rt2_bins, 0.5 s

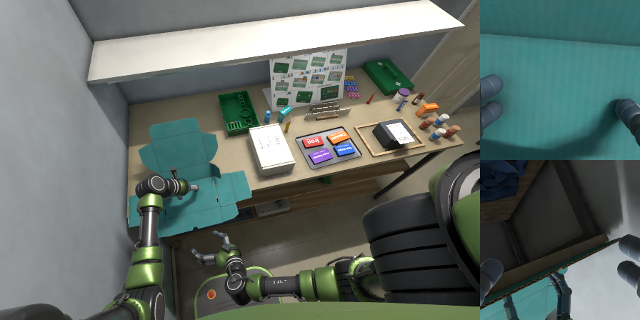R 305 72 794, 63 65 -43, -58 76 31, 94, tips 0 -56 146, 12 55 146, -12 55 146. L 526 134 821, 28 4 -96, 2 -100 -3, 92, tips 0 55 145, 12 -54 147, -12 -54 146. Base. Head -13 58. Camera 97 -16 1707, 51 -12 -85, -23 -97 0

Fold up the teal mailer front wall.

0 152 129 150 123 124 137 66 128 128 128 128 128 128 128 128 128 128 128 126 128 128 128 68 128 128 128 128 128 128 128 128 128 128 128 128 128 128
